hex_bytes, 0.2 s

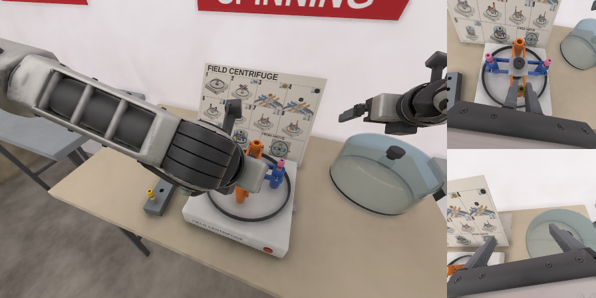R 361 253 369, 13 70 70, 98 0 -18, 110. L 43 295 246, 33 77 55, 86 0 -51, 15. Base. Head -1 44. Camera 490, 0 69 73, 100 0 0

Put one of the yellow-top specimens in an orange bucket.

8008008008008008000007887FD8938027F4803E46800800800800800
